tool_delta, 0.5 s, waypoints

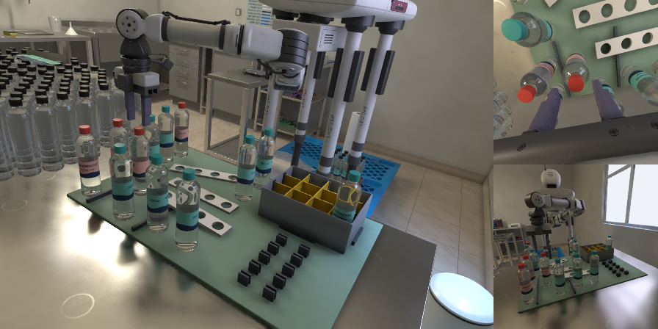R -251 282 805, 0 100 0, 83 0 -55, 47. Base. Camera 513, 5 43 90, 99 -11 0

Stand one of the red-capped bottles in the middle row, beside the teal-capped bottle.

R499501534500500500460
